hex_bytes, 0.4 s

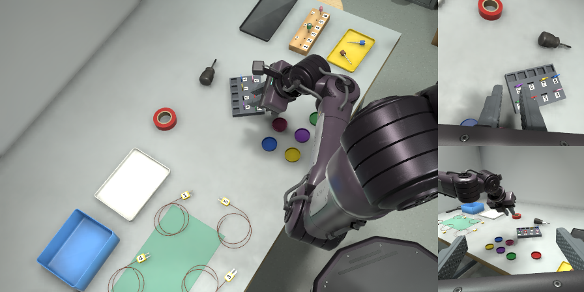R 425 865 676, -100 7 -4, -4 -1 100, 110. L -21 995 644, -57 78 28, 29 -13 95, 21. Camera 1125, -10 88 46, 99 11 0

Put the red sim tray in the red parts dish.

800800800800800800000775A0698EA84697616CF9
